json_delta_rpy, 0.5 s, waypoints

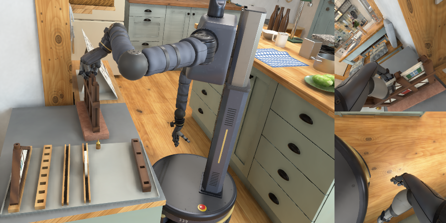R 121 -309 288, -65 17 -74, 69 -29 -67, 96, tips 15 -12 123, 21 106 124, 4 106 125, -13 107 122, -28 104 102. L 504 278 920, 2 -3 -100, -81 -58 0, 3, tips 15 -36 124, 24 -54 125, 6 -55 125, -10 -42 56, -22 -42 51. Base. Camera -10 1325 1413, 14 -87 -48, -97 -22 12

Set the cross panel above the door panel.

{"right": {"position": {"x": 0.3, "y": -0.2, "z": 0.2}, "rotation": {"roll": 0.0, "pitch": -0.1, "yaw": -0.2}}, "left": {"position": {"x": 0.0, "y": -0.1, "z": -0.1}, "grip": 0.08, "thumb": {"thumb_x": 0.0, "thumb_y": 2.2, "thumb_z": 0.3}, "index": {"index_x": 0.0, "index_y": -2.8, "index_z": 0.1}, "middle": {"middle_x": 0.1, "middle_y": -2.7, "middle_z": 0.2}, "ring": {"ring_x": -0.5, "ring_y": 0.5, "ring_z": 0.7}, "little": {"little_x": 0.4, "little_y": 0.0, "little_z": -0.1}}}
